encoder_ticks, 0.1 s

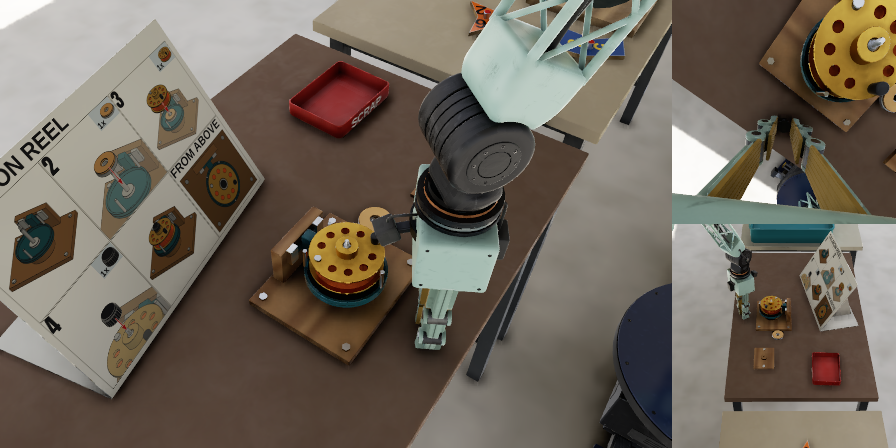R joints 41 50 103 0 27 -160, 623 -510 28, 0 0 -100, -87 -49 0, 25. Torso joints 155. Camera 1066 -367 760, -54 -36 -76, -56 83 1
2511,2619,3219,2045,2353,232,25,155

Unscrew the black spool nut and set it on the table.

2511,2619,3219,2045,2353,232,41,155
